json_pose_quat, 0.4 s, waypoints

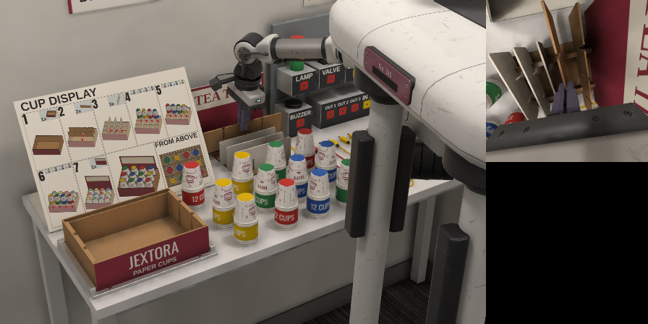R 889 174 89, 16 6 -98, 94 29 17, 2. Base. Camera -746 576 869, 86 -21 -47, -25 -97 -1
{"arm": {"position": [0.889, 0.174, 0.089], "rotation": [0.047, 0.593, 0.800, 0.073], "gripper": 0.002}, "base": [0.000, 0.000, 0.000]}

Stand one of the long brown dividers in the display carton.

{"arm": {"position": [0.870, 0.166, 0.183], "rotation": [0.012, 0.595, 0.803, 0.025], "gripper": 0.004}}
